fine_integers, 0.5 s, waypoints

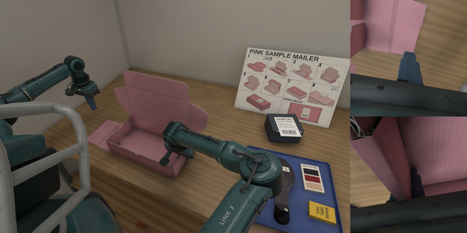R 512 -46 19, 35 -2 -94, 0 100 -2, 9. L 514 411 135, 0 -6 -100, 0 100 -6, 0. Base. Camera 22 -297 695, 66 38 -64, 45 -89 -6
51230,-4591,1927,31,27874,-225,919,51361,41070,13529,67,31387,-1006,0,0,0,0

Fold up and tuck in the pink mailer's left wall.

51241,-4720,616,163,27673,-484,0,50409,43972,6393,314,31429,-32,0,0,8,2
